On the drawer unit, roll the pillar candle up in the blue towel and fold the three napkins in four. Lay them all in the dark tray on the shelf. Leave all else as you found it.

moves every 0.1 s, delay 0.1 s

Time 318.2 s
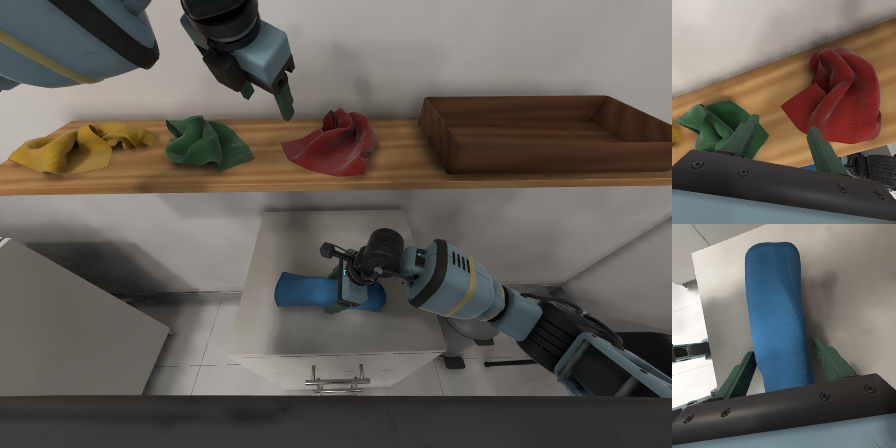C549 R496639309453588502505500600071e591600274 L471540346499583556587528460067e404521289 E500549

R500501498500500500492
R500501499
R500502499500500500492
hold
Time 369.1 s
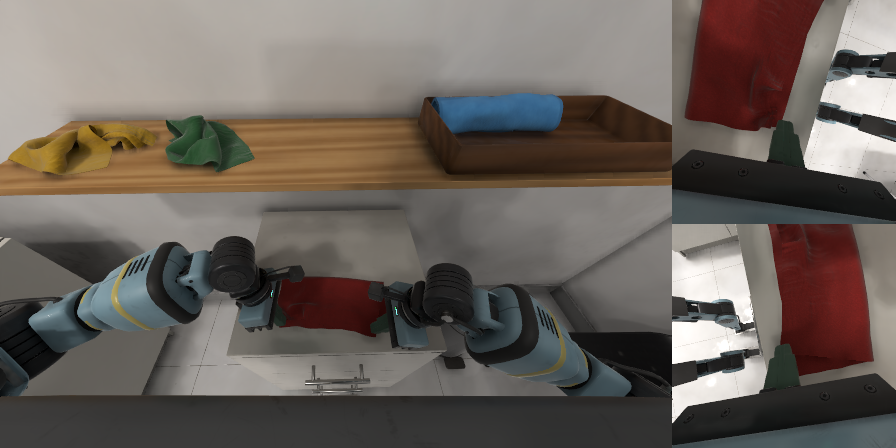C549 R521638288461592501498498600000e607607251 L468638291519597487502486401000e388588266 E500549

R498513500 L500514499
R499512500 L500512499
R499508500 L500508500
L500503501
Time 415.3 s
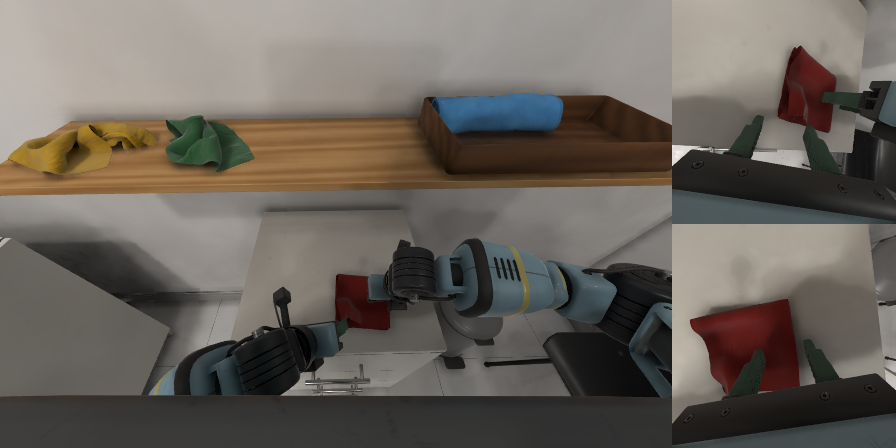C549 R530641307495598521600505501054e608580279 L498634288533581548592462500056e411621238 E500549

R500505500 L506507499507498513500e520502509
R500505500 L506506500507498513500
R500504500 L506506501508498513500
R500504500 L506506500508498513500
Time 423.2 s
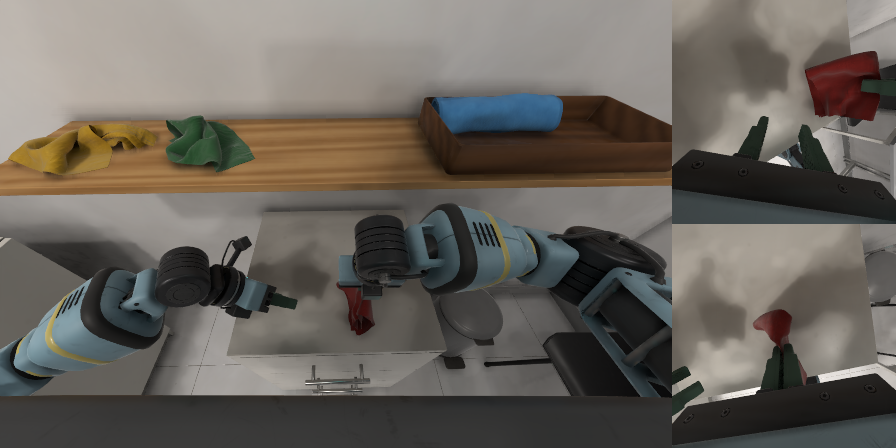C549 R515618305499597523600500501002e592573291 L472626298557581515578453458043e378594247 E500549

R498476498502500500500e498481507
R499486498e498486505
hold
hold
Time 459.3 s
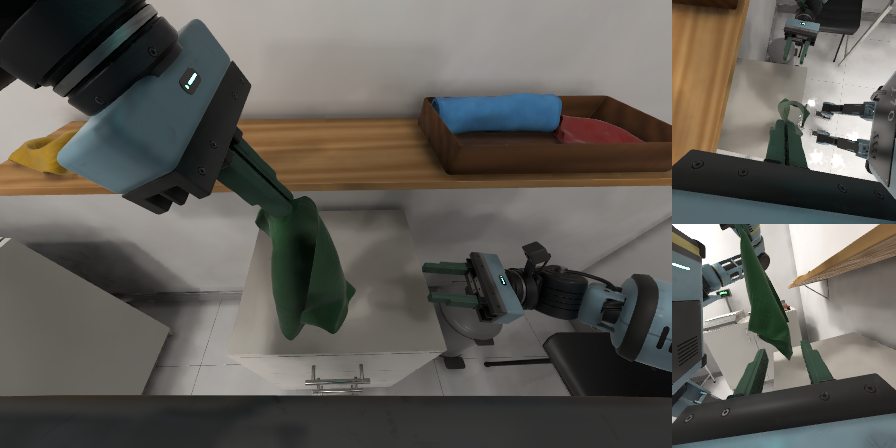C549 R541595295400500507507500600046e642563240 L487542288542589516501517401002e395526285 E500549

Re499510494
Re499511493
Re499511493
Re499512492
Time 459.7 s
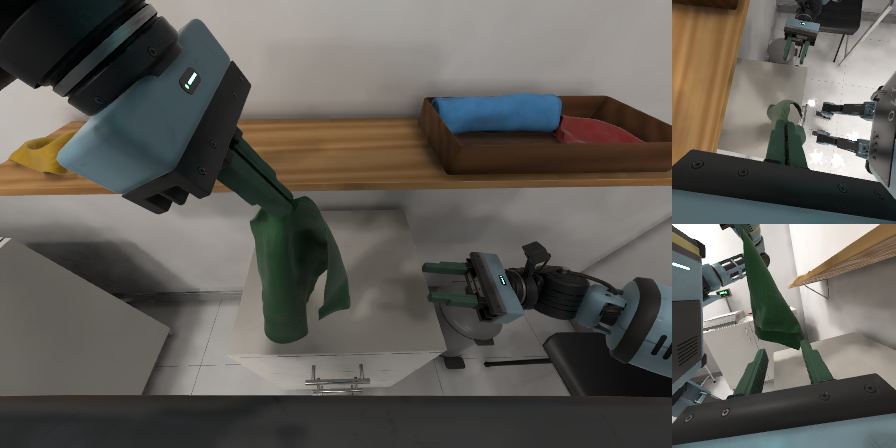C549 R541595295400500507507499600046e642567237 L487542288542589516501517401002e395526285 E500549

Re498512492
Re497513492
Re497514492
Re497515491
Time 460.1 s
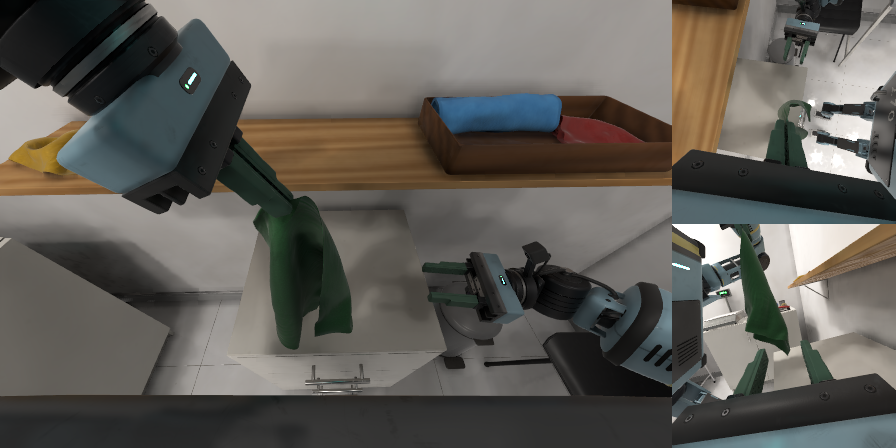C549 R541595296400500507507500600046e641573234 L487542288542589516501517401002e395526285 E500549

Re496516491
Re495517490 L500499500
R500500500e493519490
Re492520490
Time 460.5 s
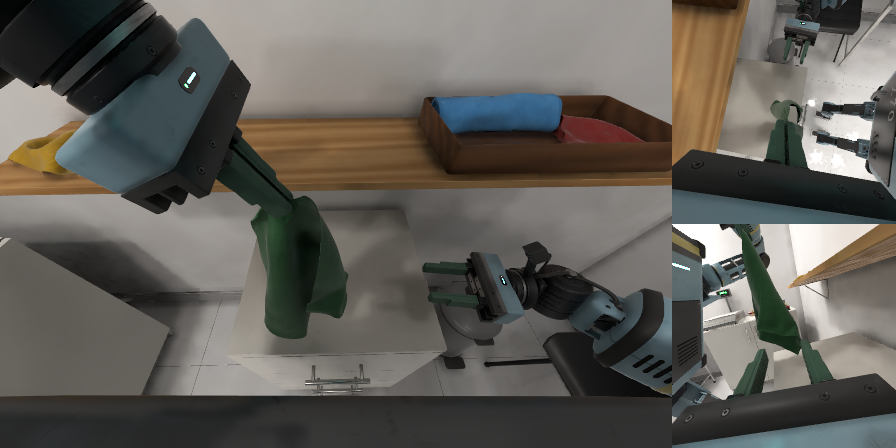C549 R541595295400500507507500600046e639578231 L487541288542589516501517401002e395526285 E500549

Re491521489
Re489523489
R500500499e487524489
Re485525489
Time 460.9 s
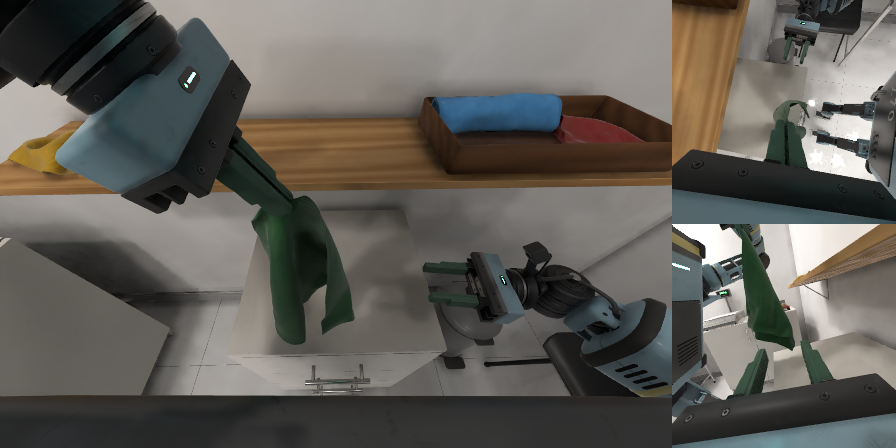C549 R541595296400500507507500600046e635587226 L487541288542589516501517401002e395526285 E500549

Re482526490
Re482524492
hold
R501500500
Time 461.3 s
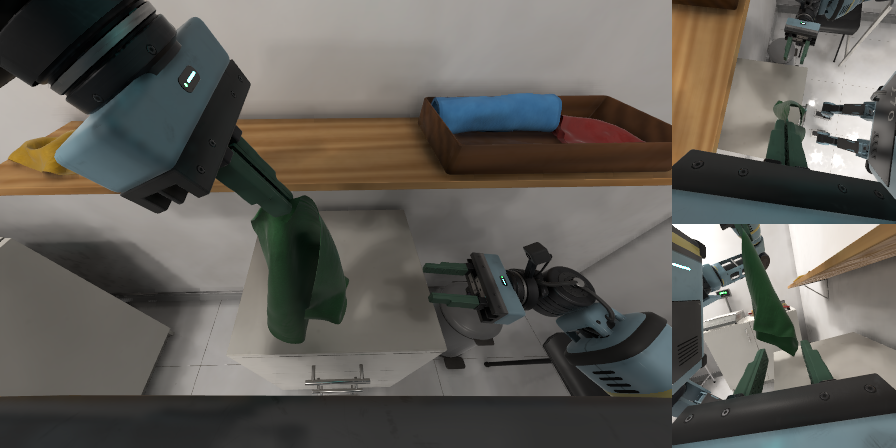C549 R541595295400500507507500600046e628598222 L487541288542589516501517401002e395526285 E500549

R501500500
hold
hold
hold
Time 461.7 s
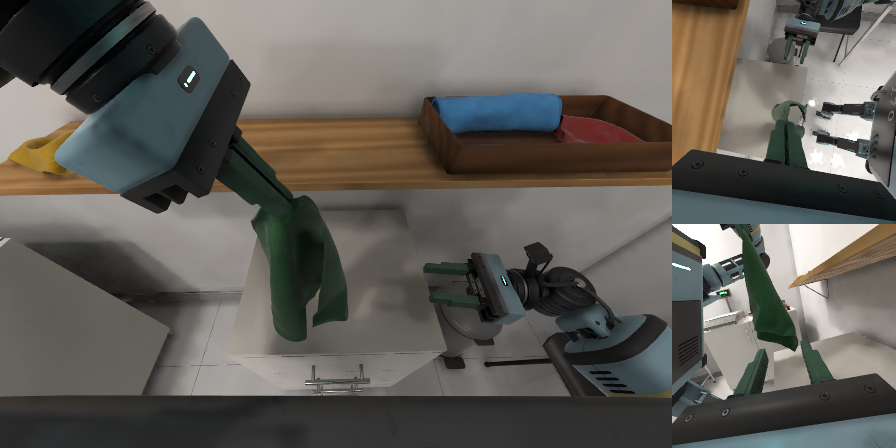C549 R541595295400500507507500600046e628598221 L487541288542589516501517401002e395526285 E500549

hold
hold
hold
hold
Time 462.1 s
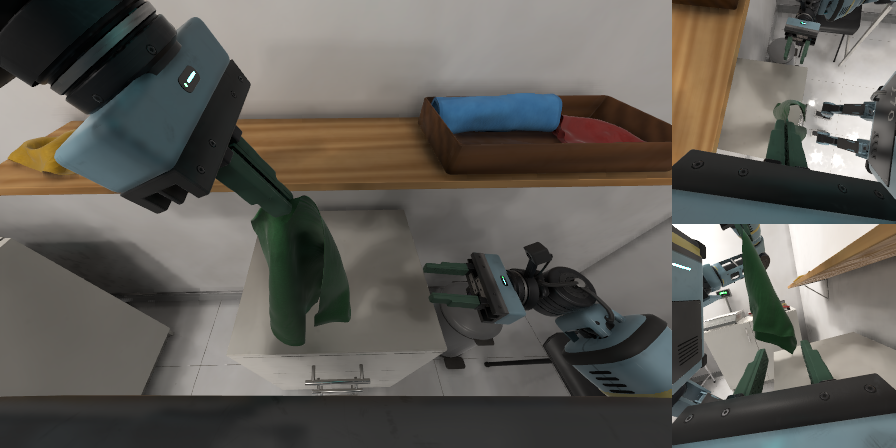C549 R541595295400500507507500600046e628598221 L487541288542589516501517401002e395526285 E500549

hold
hold
hold
hold
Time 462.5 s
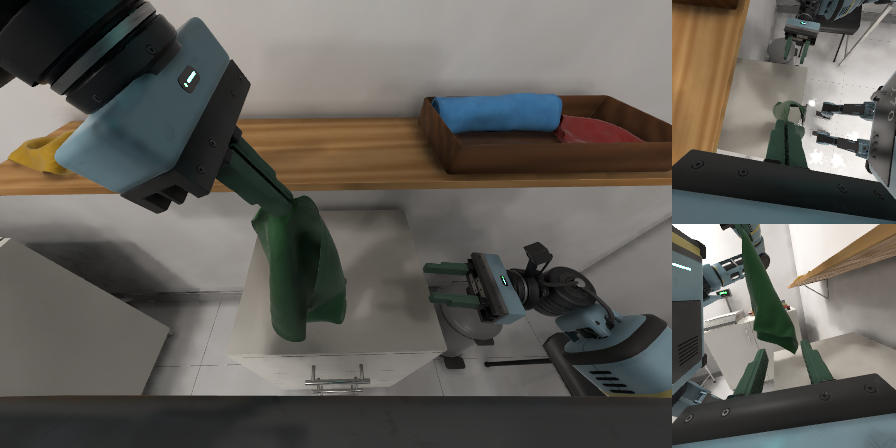C549 R541595295400500507507500600046e628598221 L487541288542589516501517401002e395526285 E500549

hold
hold
hold
hold
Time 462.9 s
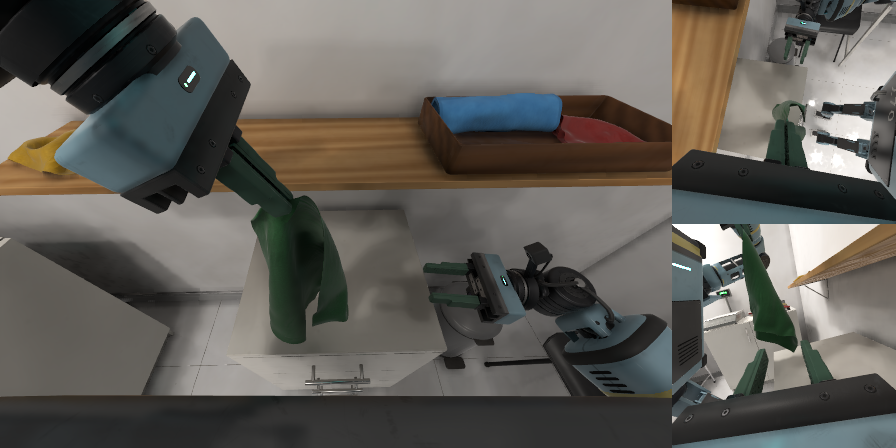C549 R541595295400500507507500600046e628598221 L487541288542589516501517401002e395526285 E500549

hold
hold
hold
hold
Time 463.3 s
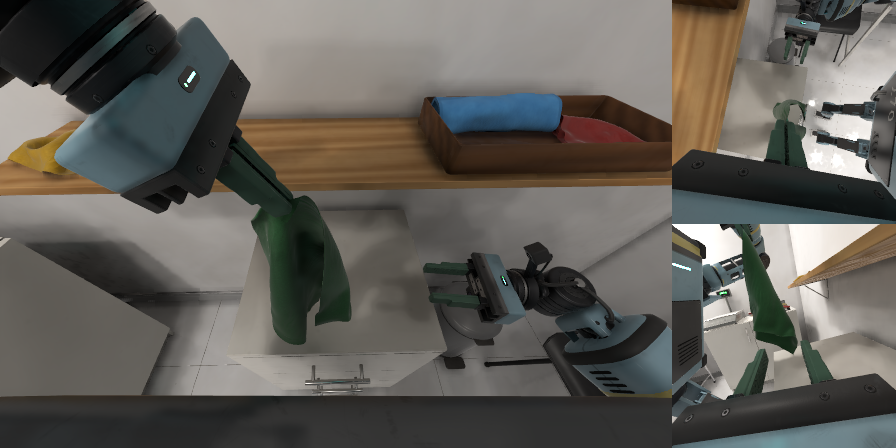C549 R541595295400500507507500600046e628598221 L487541288542589516501517401002e395526285 E500549

hold
hold
hold
hold
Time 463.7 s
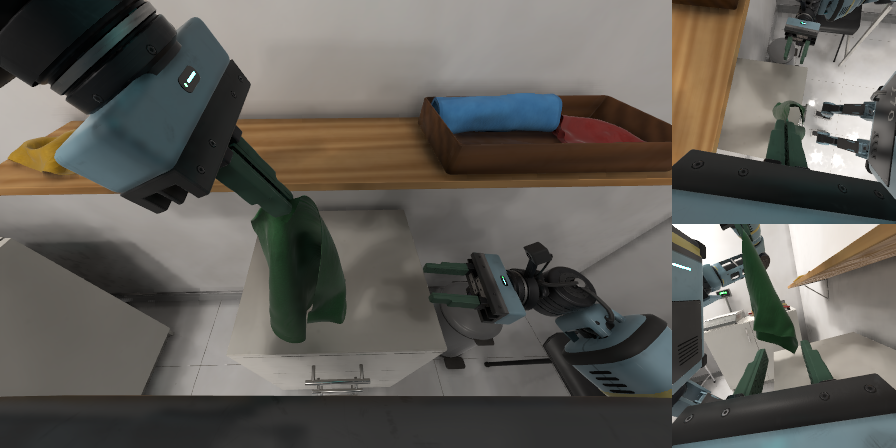C549 R541595295400500507507500600046e628598221 L487541288542589516501517401002e395526285 E500549

hold
hold
hold
hold
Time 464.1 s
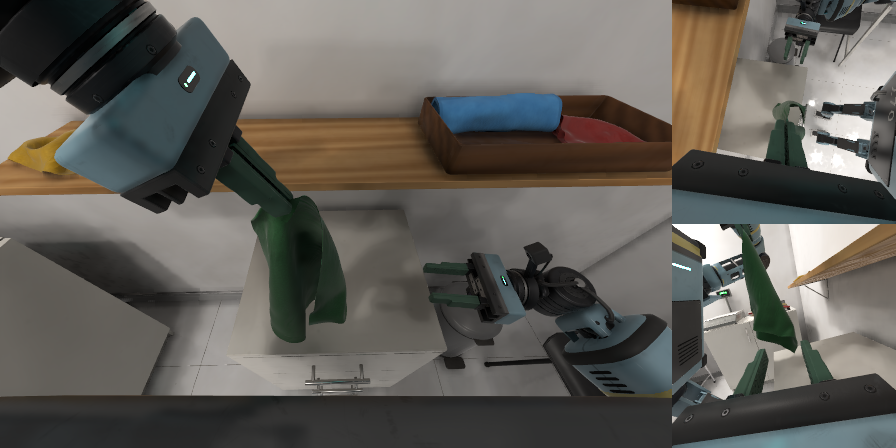C549 R541595295400500507507500600046e628598221 L487541288542589516501517401002e395526285 E500549

hold
hold
hold
hold
hold
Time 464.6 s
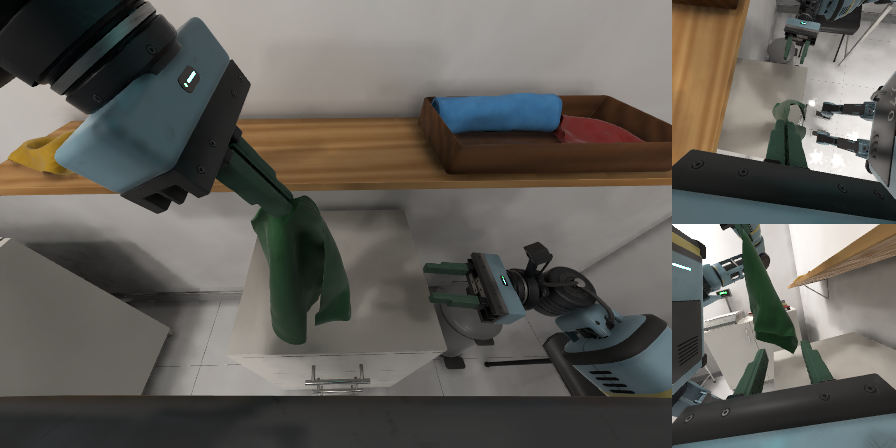C549 R541595295400500507507500600046e628598221 L487541288542589516501517401002e395526285 E500549

R498492500500499506497 L500498501
R496484501501498512500 L501496502
R496482501501498515500 L502493504
R497482501501498515495 L503490506
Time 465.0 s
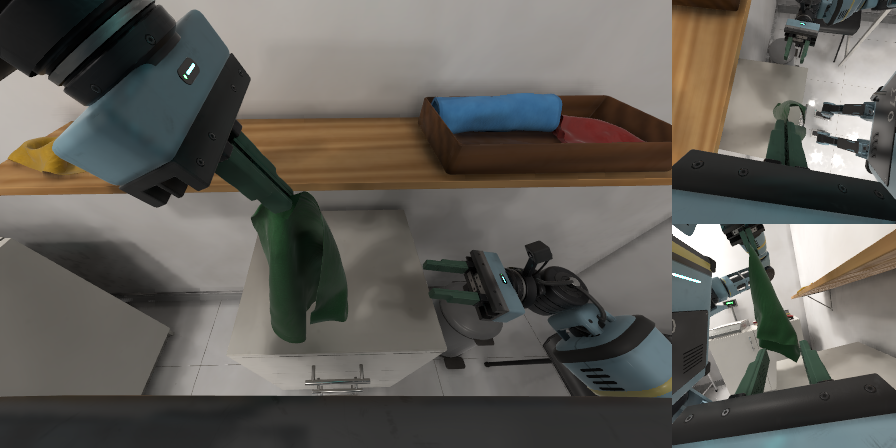C549 R539590295401486505505500600043e623604222 L487540289542589516501517401002e396525285 E500549

R497481500500497515500 L505487508
R497481500501497515500 L506484510
R497482501501498515500 L506481512501500500500
R497484501500498514500 L506480512
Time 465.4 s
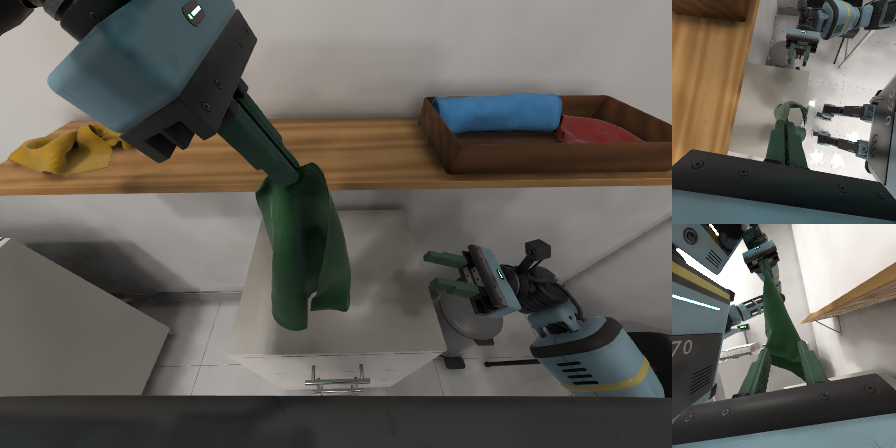C549 R538583296406466502502500600038e617609223 L489534293542589516501517401002e398523286 E500549

R498490500500499509500e492505503 L504487507
R499496499500500503497e506495503
R500499500500500500495e513489504 L500500501
R500495500500499504500e504496505 L502493505
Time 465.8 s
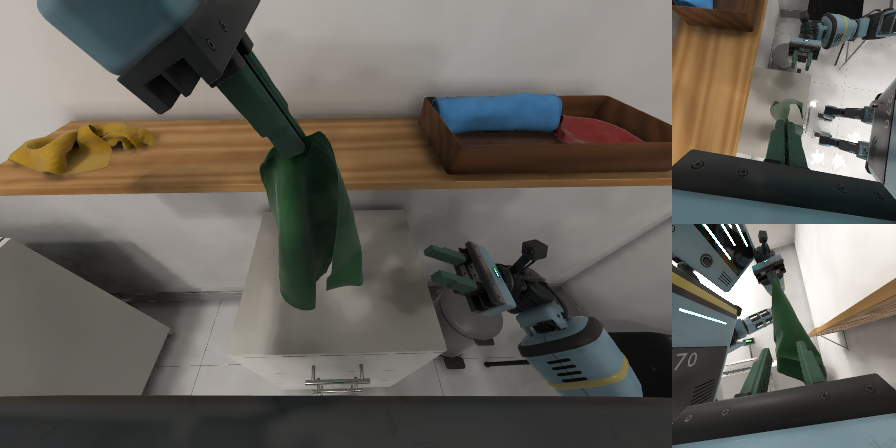C549 R537579296410457501500500600033e614611224 L490530295542589516501517402002e401520287 E500549

R499488501501498511500e490507504 L505482511
R494487501500498515500e477517504 L508476515
R488489501500500516500 L509474516
R485491501500500517500 L508474516
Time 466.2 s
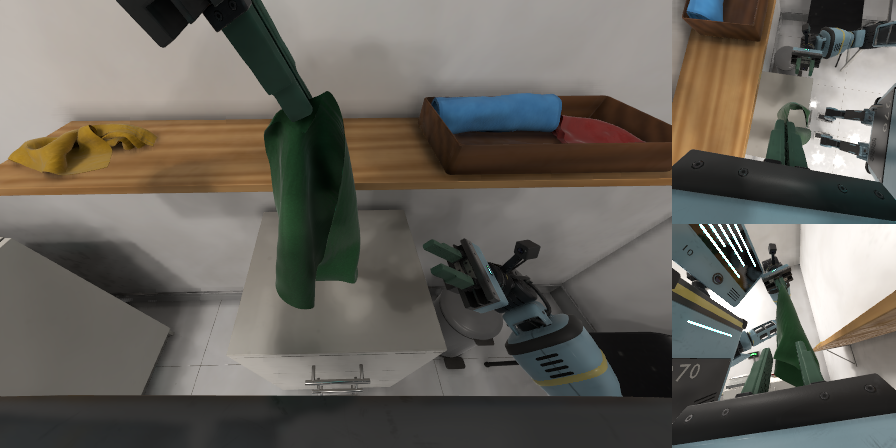C549 R535574296420440499499500600033e607616226 L493520301542589516501517401002e407515287 E500549

R484491501500500517500 L508474515
R485491502500500516500 L508476513
R485492502500500517500 L507478511
R485492501500500517500 L506480508
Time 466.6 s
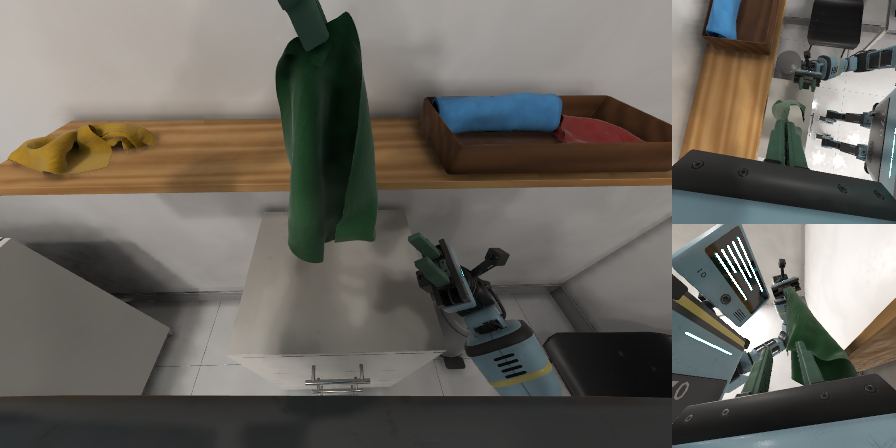C549 R528571297438422499499500600033e590624226 L496510307542589516501517401002e414509288 E500549

R485493501500500517500 L506482503e510487496
R486493502500500516500 L505484500e508487495
R486493502500500516500 L504487500
R486493501499500517500 L503491500
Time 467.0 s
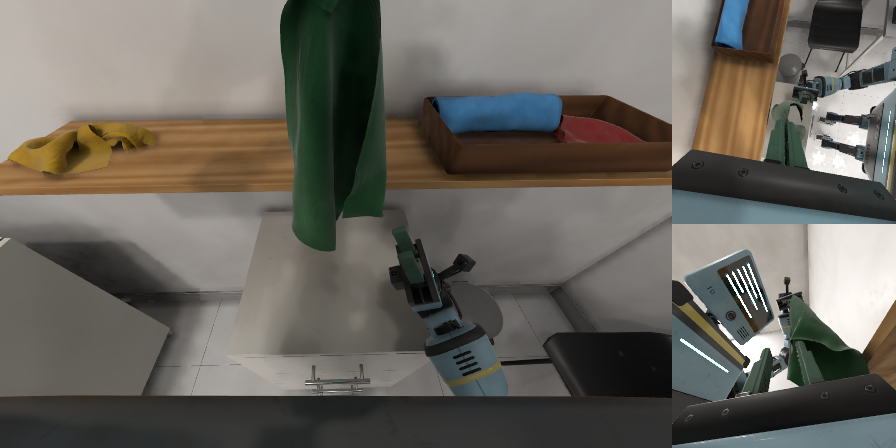C549 R521567297459409499499499600033e573627227 L499503308542589516501517402002e419504286 E500549

R485494501500500517500 L502494500
R486494502500500517500
R486494502500500516500e467496506
R486494501500500516500e470495507
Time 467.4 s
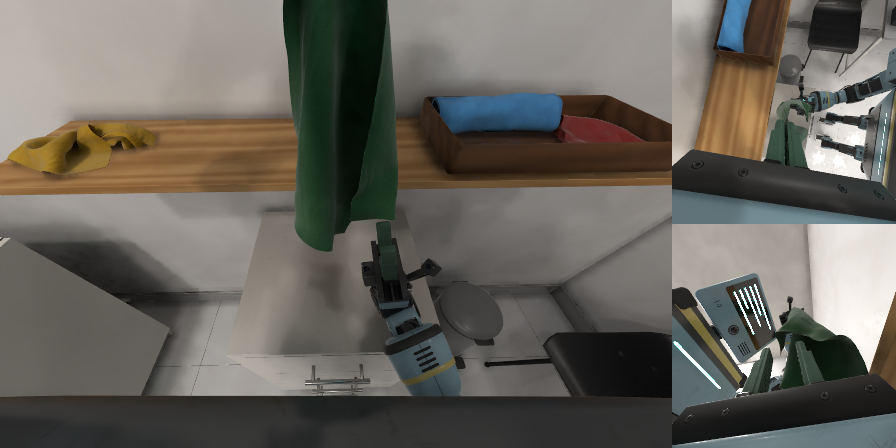C549 R515565298483401499499500600033e556627228 L499501308542589516501517402002e420503286 E500549

R486495502500500517500e470494508
R490497502499500512500e479496506
hold
hold
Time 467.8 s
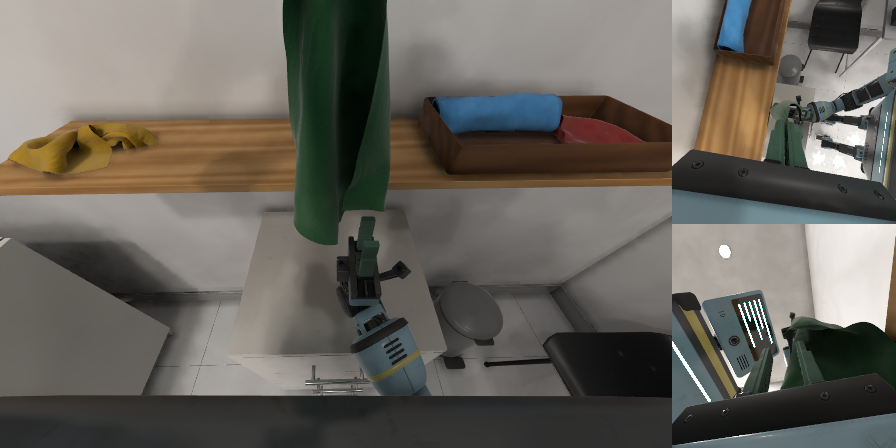C549 R511563298500400500499500600033e547626231 L499501308542589516501517402002e420503286 E500549

hold
hold
hold
hold
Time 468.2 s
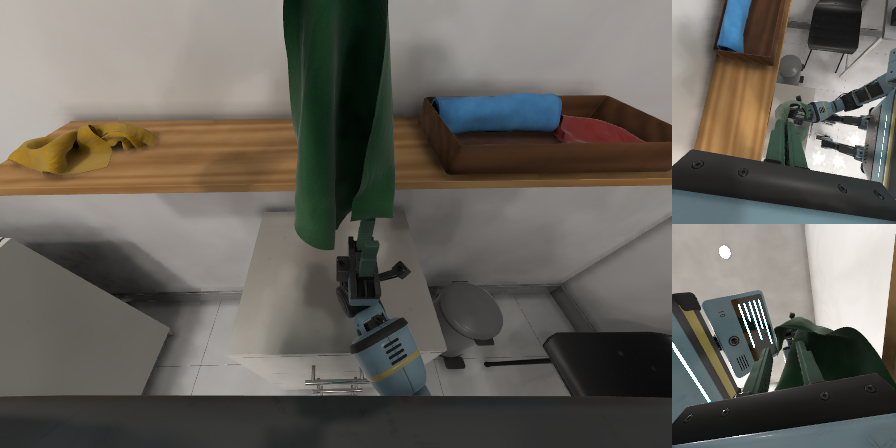C549 R511563298500400500499500600033e547626231 L499501308542589516501517402002e420503286 E500549

hold
hold
hold
hold
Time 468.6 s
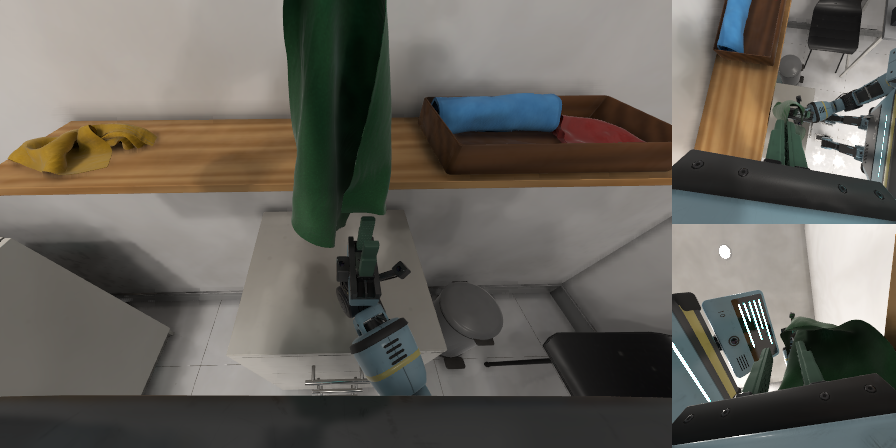C549 R511563298500400500499500600033e547626231 L499501308542589516501517402002e420503286 E500549

hold
hold
hold
hold
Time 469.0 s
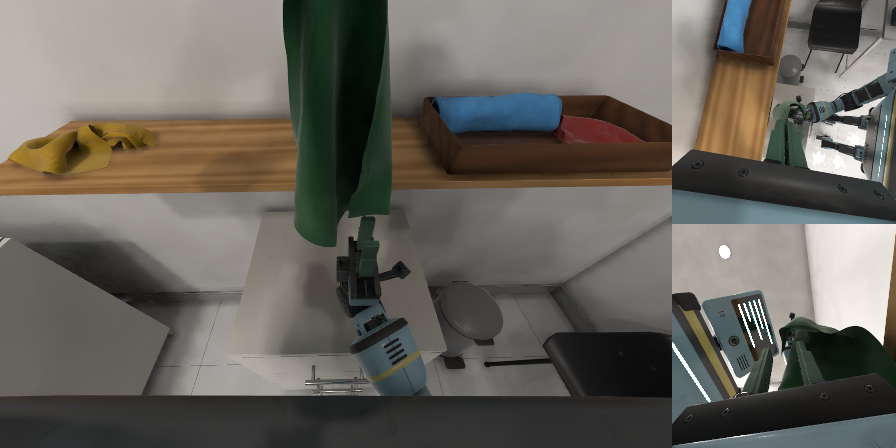C549 R511563298500400500499500600033e547626231 L499501308542589516501517402002e420503286 E500549

hold
hold
hold
hold
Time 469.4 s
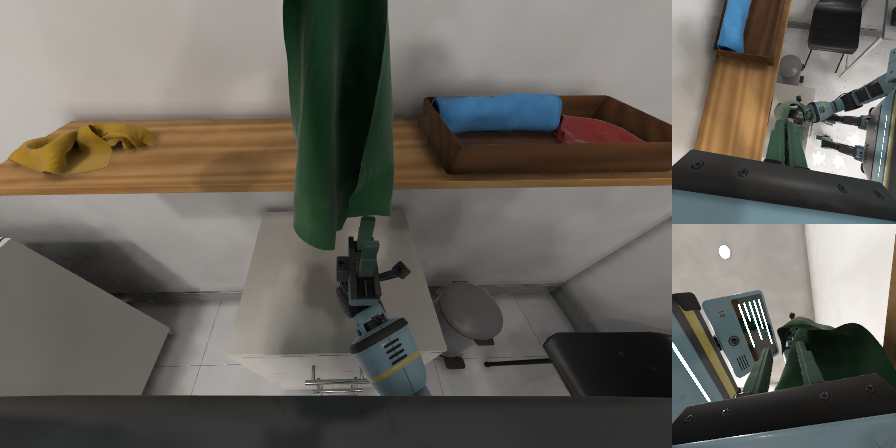C549 R511563298500400500499500600033e547626231 L499501308542589516501517402002e420503286 E500549

hold
hold
hold
hold
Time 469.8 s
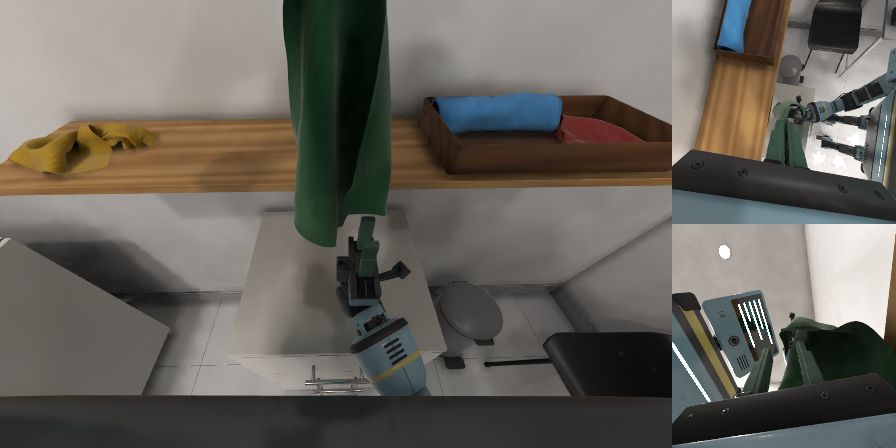C549 R511563298500400500499500600033e547626231 L499501308542589516501517402002e420503286 E500549

hold
hold
hold
hold
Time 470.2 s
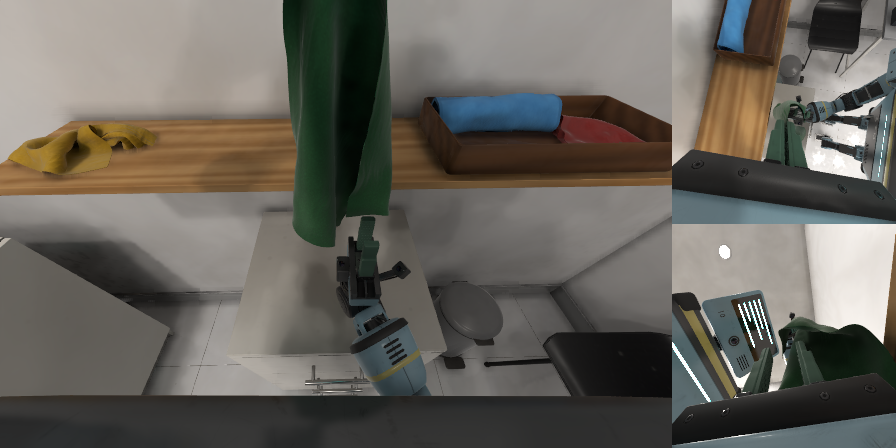C549 R511563298500400500499500600033e547626231 L499501308542589516501517402002e420503286 E500549

hold
hold
hold
hold
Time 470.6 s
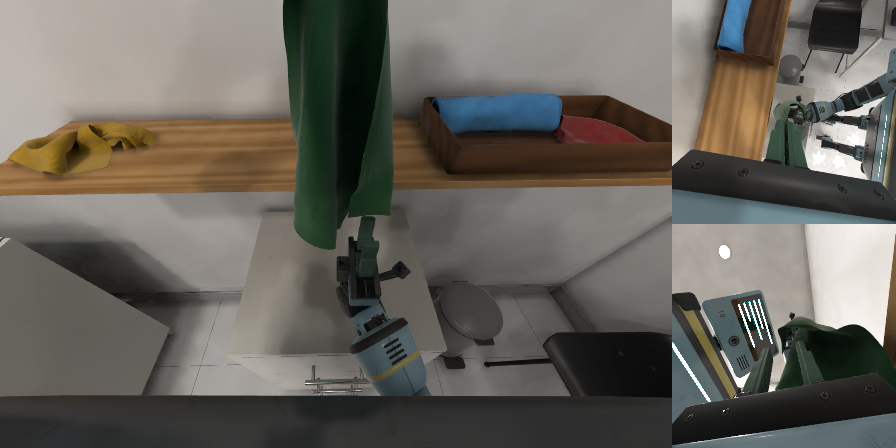C549 R511563298500400500499500600033e547626231 L499501308542589516501517402002e420503286 E500549

hold
hold
hold
hold
hold
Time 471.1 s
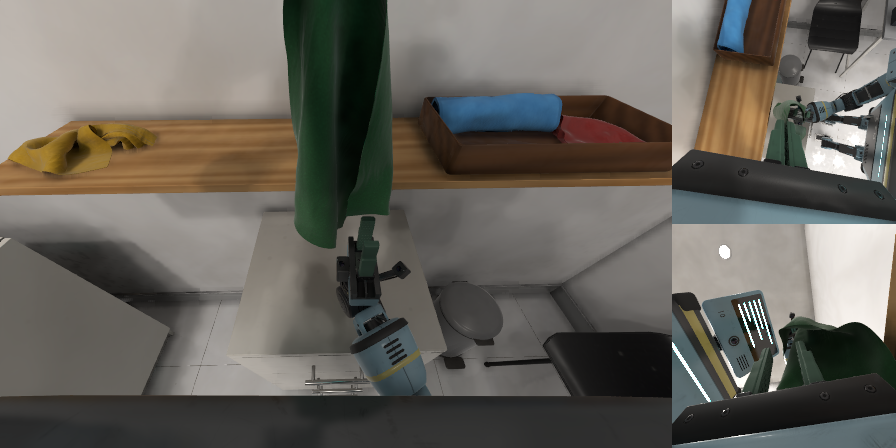C549 R511563298500400500499500600033e547626231 L499501308542589516501517402002e420503286 E500549

hold
hold
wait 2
R496494498e503500504
R491488497e505499507
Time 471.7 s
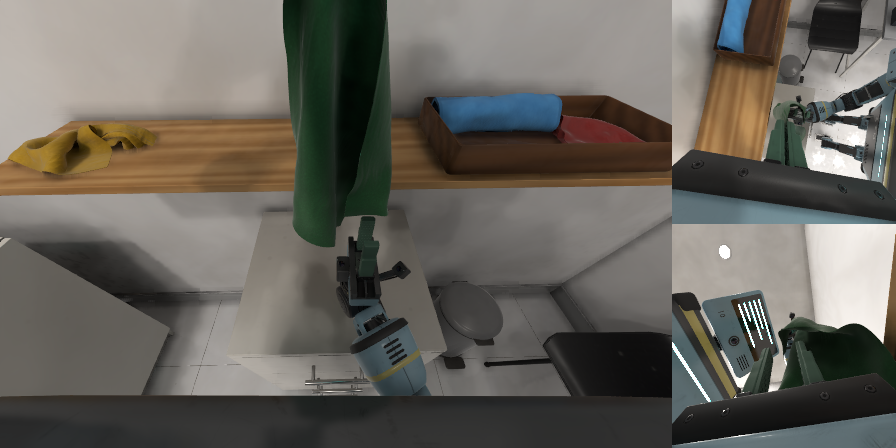C549 R510562298500400500499500600033e548626231 L499501308542589516501517402002e420503286 E500549

R489486497e500499507
R490486497
R494486498
R498485499
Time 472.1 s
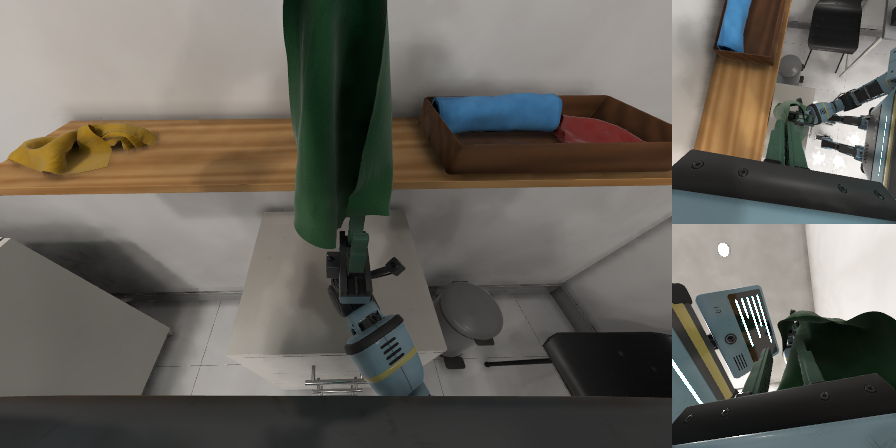C549 R506557297500400500499500600033e547625233 L499501308542589516501517402002e420503286 E500549

R499484500
R499484500
R499485499
R499486499e503499507
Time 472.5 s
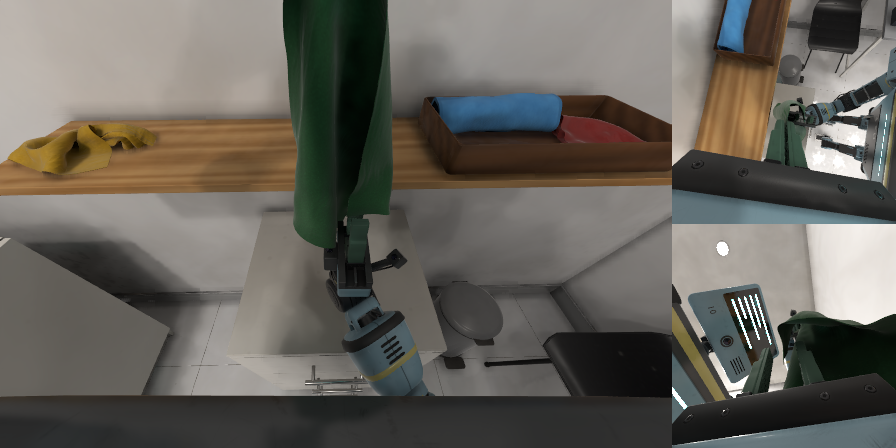C549 R506550297500400500499500600033e546625233 L499501308542589516501517402002e420503286 E500549

R499491500e505499507
hold
hold
R500500499500499500494
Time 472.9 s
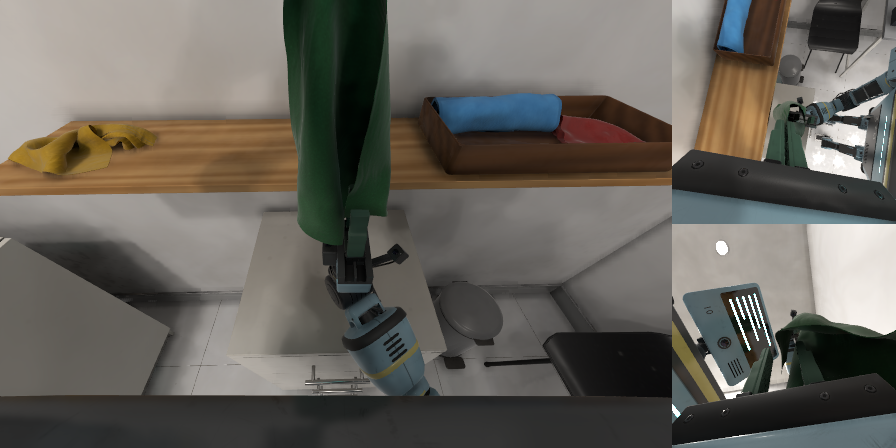C549 R506547297500400500499500600033e546624235 L499502308542589516501517402002e420503286 E500549

hold
R500500500500500500495
hold
R500500500500500500494
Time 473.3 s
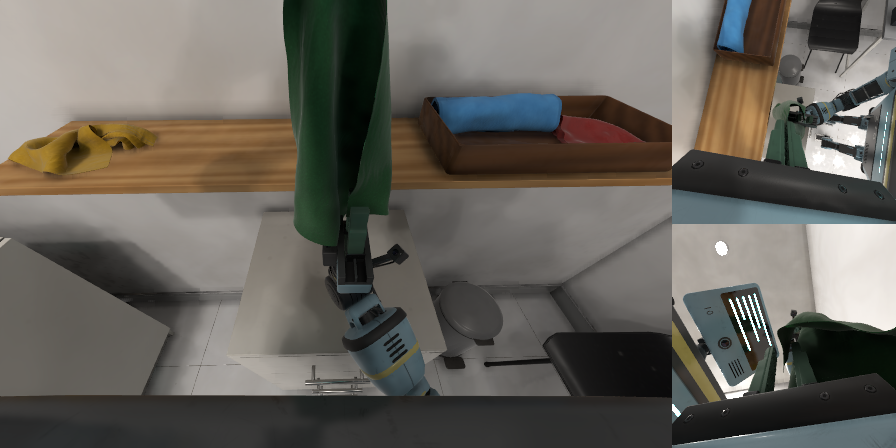C549 R506547296500400500498500600022e547625235 L499502308542589516501517402002e420503286 E500549

R500500500
R500500500500500500495
hold
R500500500500500500497
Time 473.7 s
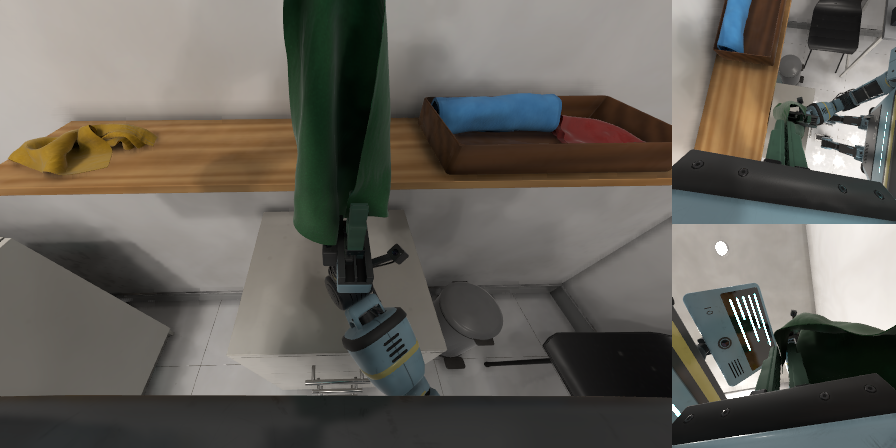C549 R506547296500400500498500600011e547625235 L499502308542589516501517402002e420503286 E500549

hold
R500500500500500500497
hold
hold
